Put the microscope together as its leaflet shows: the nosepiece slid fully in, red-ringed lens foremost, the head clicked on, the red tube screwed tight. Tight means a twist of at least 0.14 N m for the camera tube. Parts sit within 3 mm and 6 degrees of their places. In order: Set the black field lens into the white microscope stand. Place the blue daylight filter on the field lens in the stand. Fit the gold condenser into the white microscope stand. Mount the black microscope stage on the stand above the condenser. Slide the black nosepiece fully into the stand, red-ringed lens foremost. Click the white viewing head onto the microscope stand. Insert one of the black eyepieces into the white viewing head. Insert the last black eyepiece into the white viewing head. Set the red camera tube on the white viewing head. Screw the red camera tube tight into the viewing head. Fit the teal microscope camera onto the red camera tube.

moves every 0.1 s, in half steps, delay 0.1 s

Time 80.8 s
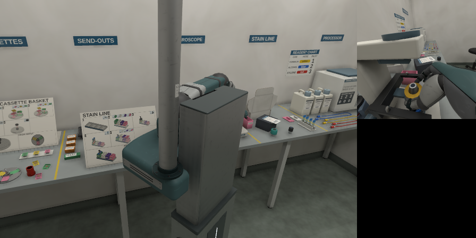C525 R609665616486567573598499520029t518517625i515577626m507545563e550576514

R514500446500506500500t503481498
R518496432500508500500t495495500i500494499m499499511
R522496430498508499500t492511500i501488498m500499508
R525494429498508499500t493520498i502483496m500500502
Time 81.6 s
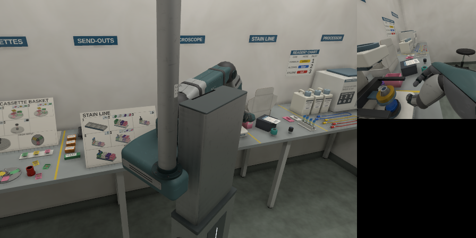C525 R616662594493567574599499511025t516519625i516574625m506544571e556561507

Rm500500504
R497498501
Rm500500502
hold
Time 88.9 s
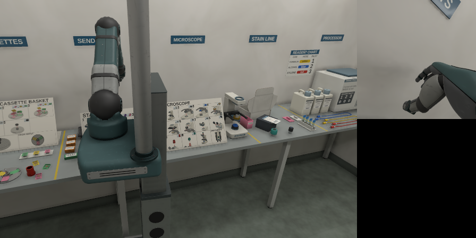C525 R405613621478591536506464593040t515509624i515584625m506544574e430521508

B504501509
B503501507
B502501506
B502501505
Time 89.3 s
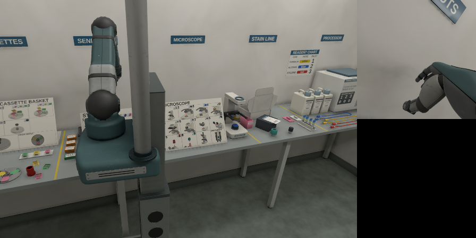C525 R401613620478591536505464593040t515509624i515584625m506544574e427521507

B501501504
hold
hold
B500500500
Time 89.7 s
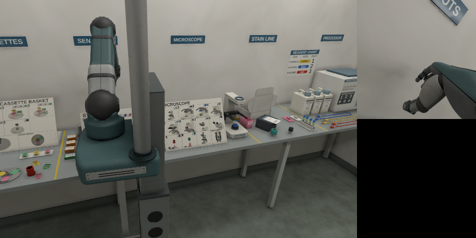C525 R400613620477591536504464593040t515509624i515584625m506544574e426521507

hold
hold
hold
hold
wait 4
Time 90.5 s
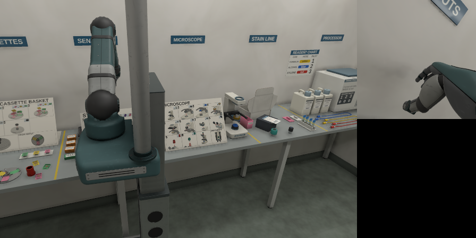C525 R400613620477591536504464593040t515509624i515584625m506544574e426521507

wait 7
B500500505
B500500518
B500500535
R498500498 B500500550
R500500500 B502500566
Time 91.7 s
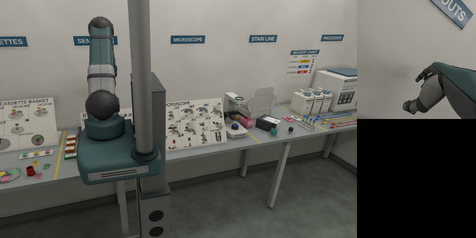C525 R391613617476591534499464593040t515509624i515584625m506544574e424521505

R500500500 B506500579
R492500498 B509499585
B502498564
B497498552
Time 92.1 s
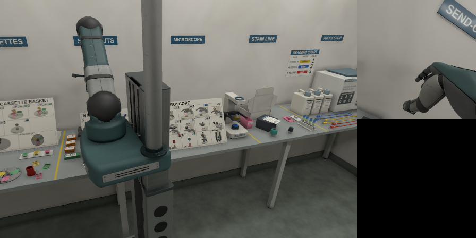C525 R350613596469591528477464591040t515509624i515584625m506544574e410521496

R513498504 B495499538
B495499522
R494500499 B498499507
R501500502 B503499497
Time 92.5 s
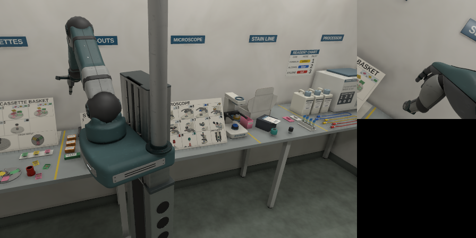C525 R341613589466591525470464589040t515509624i515584625m506544574e407521493

B510499491
R499500498 B517499487
B524499484
B530498481
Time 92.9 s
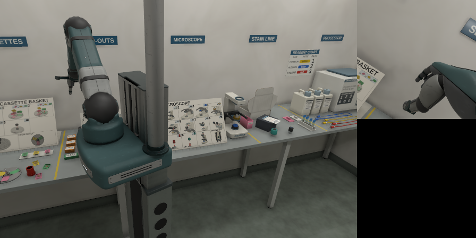C525 R342613590467591526473464590040t515509624i515584625m506544574e403521491

B536498478
R500500500 B542498476
B547498472
R500500500 B551498467
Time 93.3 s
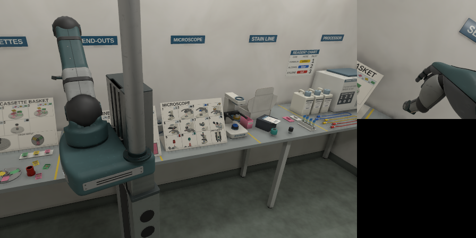C525 R340613589469591529481464591040t515509624i515584625m506544574e392521486

B555498464
B560497461
B564497458
B567497457
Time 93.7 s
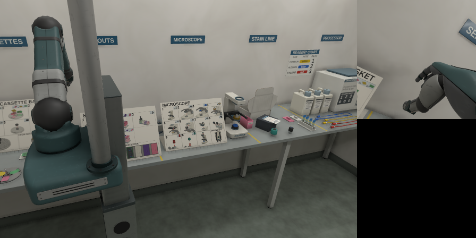C525 R336613589473591533493464593040t515509624i515584625m506544574e375521480

B569497456
R502500502 B571497453
B572496452
B573496451
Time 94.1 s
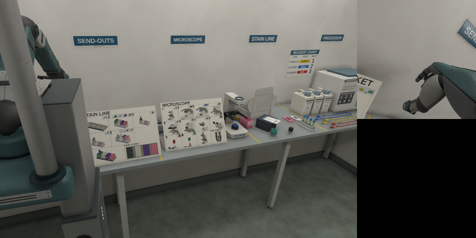C525 R331613589479591536507464593040t515509624i515584625m506544574e354521476

B574496452
B573497453
B572497453
B571497453
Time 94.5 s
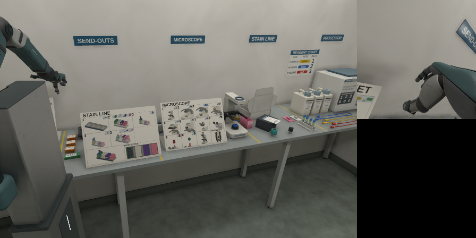C525 R326613590484591539519464591040t515509624i515584625m506544574e332521475

B570497454
B567497456
B564498458
B561498461
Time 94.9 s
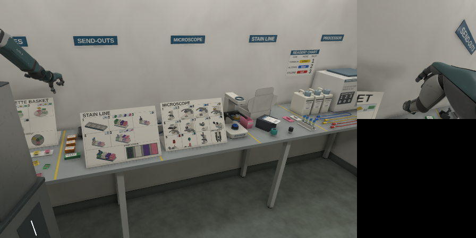C525 R323613592489591541532464588040t515509624i515584625m506544574e312521477

B558498462
B553498464
B548499469
B543499473
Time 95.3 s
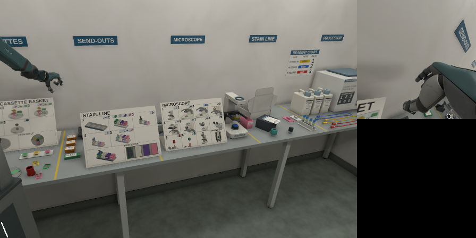C525 R318613594495591542543464583040t515509624i515584625m506544574e295521480

B538499475
R500500500 B532499478
B526500483
R500500500 B520500488
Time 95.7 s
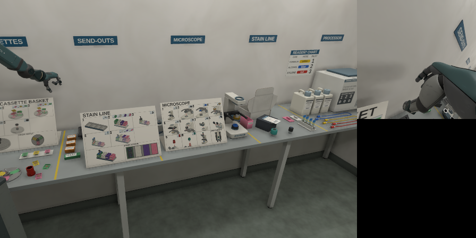C525 R316613595497591542548464580040t515509624i515584625m506544574e286521483

B514500491
B508500493
hold
hold
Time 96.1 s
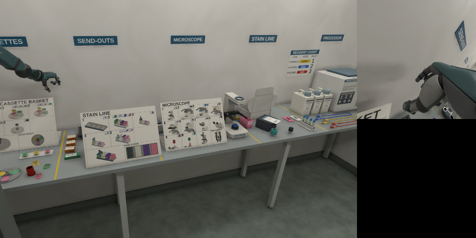C525 R315613596498591542550464579040t515509624i515584625m506544574e283521485

hold
hold
hold
hold
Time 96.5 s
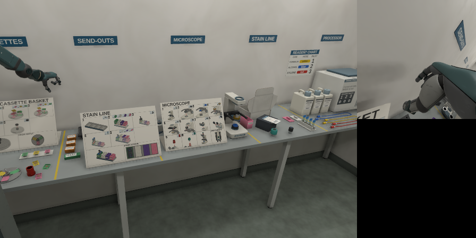C525 R316613596498591542550464579040t515509624i515584625m506544574e283521484

E499500
E488496
E467488
E437478
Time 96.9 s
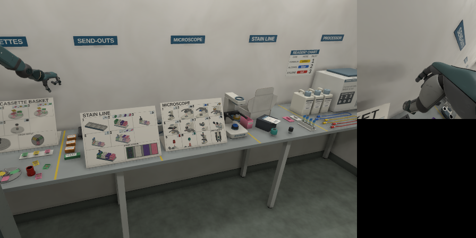C525 R316613596498591542550464579040t515509624i515584625m506544574e283521484

E406467
E379457
R497500500 E357449
E343444
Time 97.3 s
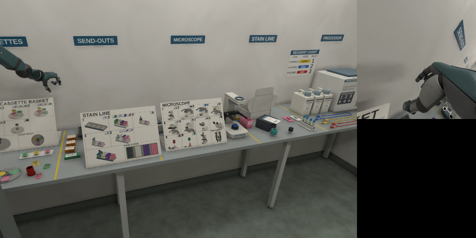C525 R316613596498591542550464579040t515509624i515584625m506544574e283521484

E336442
E337443
E347447
E365453
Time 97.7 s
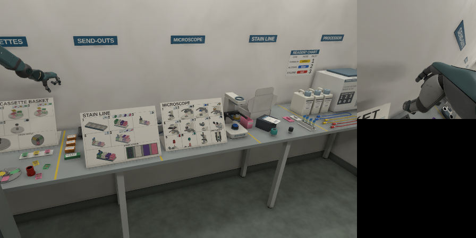C525 R315613596498591542550464579040t515509624i515584625m506544574e283521484

E390461
E420472
E453483
hold
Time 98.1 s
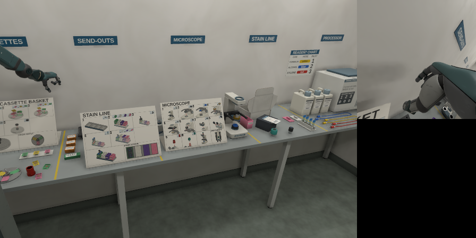C525 R315613596498591542550464579040t515509624i515584625m506544574e283521484

hold
hold
hold
hold
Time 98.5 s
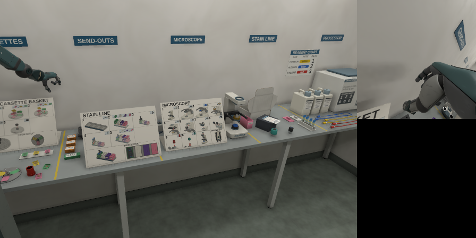C525 R315613596498591542550464579040t515509624i515584625m506544574e283521484

hold
R507510499498498494500
R513522497497494487500
R520536496495490481500
R525546495492488475500
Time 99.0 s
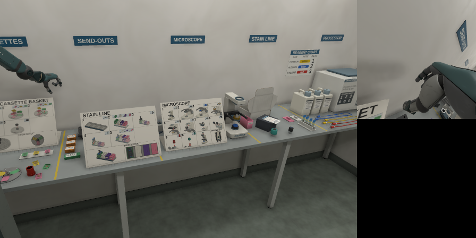C525 R318618595504592540543462582040t515509624i515584625m506544574e284523486

R527552495490486472500
R530556496490486469500
R531556497490486469500
R533556496490486469500
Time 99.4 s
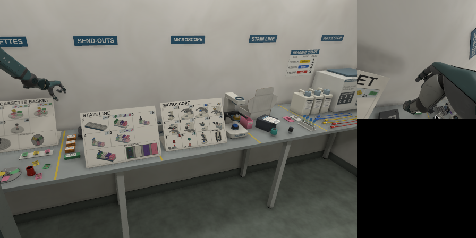C525 R326631594522591534524461589040t515509624i515584625m506544574e288530491

R533556496489486471500
R531558497489486471500
R531558497490486469500
R533558496490486469500
